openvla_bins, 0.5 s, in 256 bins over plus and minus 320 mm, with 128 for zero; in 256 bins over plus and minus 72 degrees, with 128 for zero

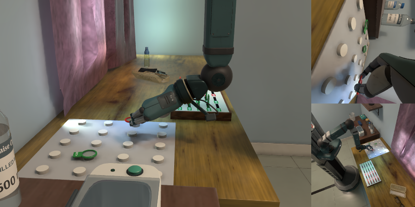R -46 49 778, -55 38 74, -74 19 -65, 7, tips 15 32 124, 15 64 125, 6 44 69. Base. Camera 354, 0 -94 -33

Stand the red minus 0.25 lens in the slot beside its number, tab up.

152 92 149 87 167 145 0 128 128 128 128 128 128 128 128 126 128 128 128
